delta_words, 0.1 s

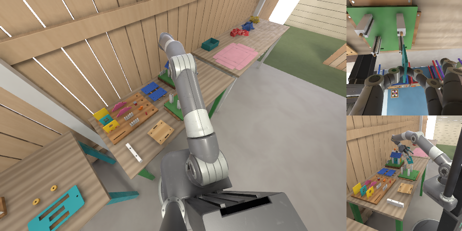R 90 587 690, 50 78 -38, 72 -13 69, 0, tips 0 -11 175, 30 99 175, 0 12 177, -30 95 176. Base. Camera 813, 0 84 54, 100 0 0

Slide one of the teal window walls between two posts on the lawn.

R up 1 tipaway 1 ccw 1 tipleft 1 open 1t500524488i500500500m500459473r500500500 B500500500
